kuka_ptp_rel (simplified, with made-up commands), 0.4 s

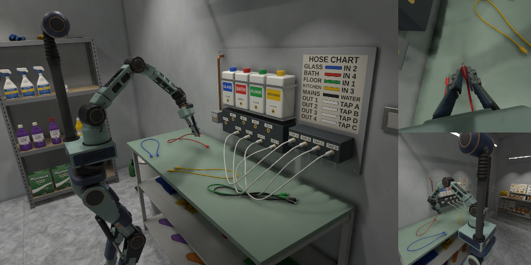R joints -13 47 -2 85 -38 49 107, 635 -11 138, 17 -46 -87, -94 -35 0, 14. Torso joints 399. Base. Camera -202 -1462 700, 48 82 -32, 85 -52 -6

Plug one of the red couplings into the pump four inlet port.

PTP_REL {A1 3.85, A2 -16.31, A3 0.89, A4 15.06, A5 -2.47, A6 -5.96, A7 -12.06}
GRIP(7.7)
